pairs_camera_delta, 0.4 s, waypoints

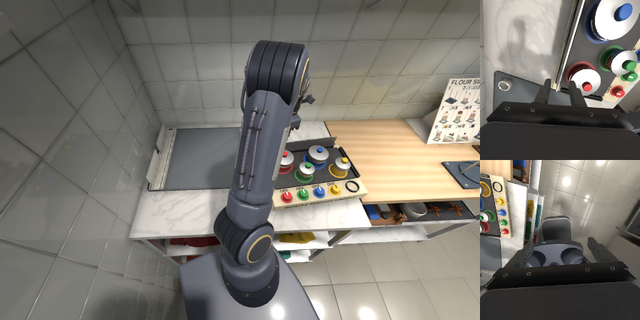R 398 156 200, 0 62 79, 38 73 -57, 110. L 171 -101 780, -1 62 79, 32 75 -58, 36. Base. Head 68 52. Camera 717, 0 -61 -79

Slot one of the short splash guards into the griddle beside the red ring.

R: position x=+0 y=+0 z=+0 rotation rx=+0.1 ry=+0.0 rz=+0.0 | L: position x=-151 y=+15 z=-15 rotation rx=+0.7 ry=-15.2 rz=-15.2 | base forward=+0 left=+0 turn_left=+0.0 | head pan=-0.1 tilt=+0.0
